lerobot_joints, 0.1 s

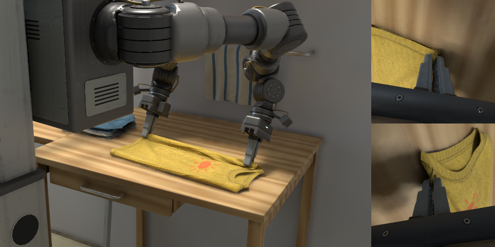R joints 92 21 -129 72 -74 35 46, 491 -288 29, -47 0 -88, -88 -1 47, 5. L joints 90 -4 -129 60 -69 45 62, 501 87 28, -47 0 -88, 88 0 -47, 5. Torso joints 689. Base. Camera -611 -807 524, 79 53 -31, 56 -83 3
{"right_j1.pos": 92.4, "right_j2.pos": 21.2, "right_j3.pos": -128.8, "right_j4.pos": 72.1, "right_j5.pos": -73.8, "right_j6.pos": 34.8, "right_j7.pos": 45.8, "right_grip.pos": 4, "left_j1.pos": 90.5, "left_j2.pos": -3.6, "left_j3.pos": -128.8, "left_j4.pos": 59.6, "left_j5.pos": -69.2, "left_j6.pos": 44.6, "left_j7.pos": 61.7, "left_grip.pos": 5, "t1.pos": 688.6, "forward.pos": 0.0, "left.pos": 0.0, "turn_left.pos": 0.0}

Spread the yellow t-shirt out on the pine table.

{"right_j1.pos": 93.5, "right_j2.pos": 23.7, "right_j3.pos": -127.8, "right_j4.pos": 77.8, "right_j5.pos": -70.0, "right_j6.pos": 29.5, "right_j7.pos": 50.6, "right_grip.pos": 18, "left_j1.pos": 90.0, "left_j2.pos": -0.2, "left_j3.pos": -123.0, "left_j4.pos": 64.5, "left_j5.pos": -70.1, "left_j6.pos": 35.6, "left_j7.pos": 64.1, "left_grip.pos": 10, "t1.pos": 689.8, "forward.pos": 0.0, "left.pos": 0.0, "turn_left.pos": 0.0}
